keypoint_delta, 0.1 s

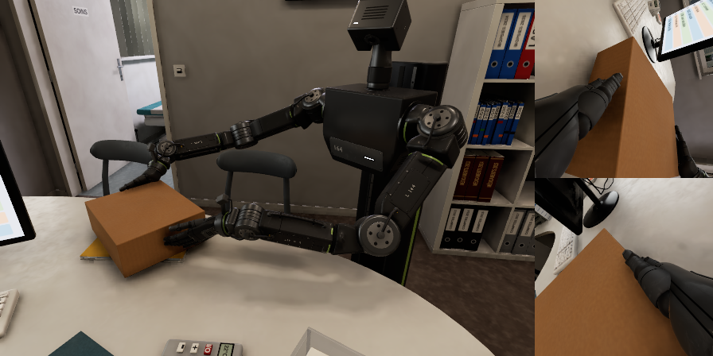R -410 451 871, 26 33 -91, -88 46 -8, 26, tips 50 85 63, 23 121 81, 4 128 86, -14 121 83, -33 102 73. L -223 426 718, -62 -9 78, 67 -57 47, 24, tips 47 -87 63, 22 -119 82, 7 -128 86, -14 -118 86, -34 -105 70. Camera 545, 0 40 91, 100 1 0

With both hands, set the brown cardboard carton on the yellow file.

R490505503495497500522484500t487504500i501488511m501491509r504492507l502495505 L505507478502503498517487513t501500500i500499500m498527519r494507506l500500500
